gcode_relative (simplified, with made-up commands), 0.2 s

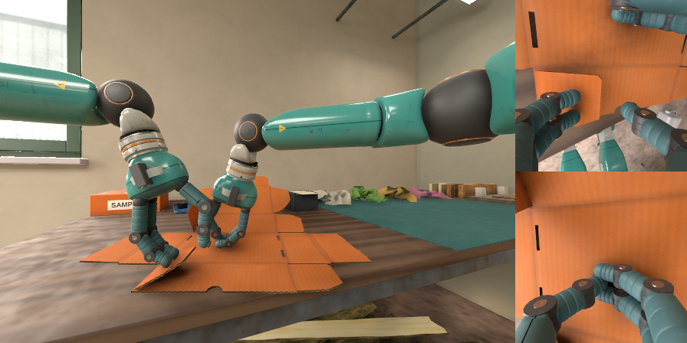R 550 79 16, 18 30 -94, 5 -96 -29, 0, tips 0 -2 142, 12 1 144, -12 -1 142. L 446 111 49, 0 -39 -92, 0 -92 39, 40, tips 0 29 146, 12 -28 147, -12 -29 147. Base. Head 0 0. Camera 181 0 162, 100 0 0, 0 -100 0

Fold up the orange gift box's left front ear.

T2 G91 G1 X-0.6 Y-7.8 Z-14.2 A1.9 B-0.2 C-0.1 S39.6
